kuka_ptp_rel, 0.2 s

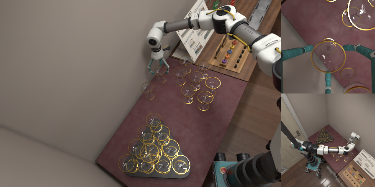R joints 68 74 -83 60 -88 73 80, 494 -624 115, 0 -1 -100, 9 100 -1, 86, tips 0 -49 199, 43 25 200, -43 25 200. Torso joints 413. Base. Camera 378 147 1069, 21 -51 -83, -98 -7 -20

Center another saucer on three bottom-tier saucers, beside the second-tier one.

GRIP(67.1)
SET_thumb({thumb_x 0.0, thumb_y 12.7, thumb_z -1.5})
SET_index({index_x -15.1, index_y -8.9, index_z -2.0})
SET_middle({middle_x 15.5, middle_y -8.8, middle_z -2.0})
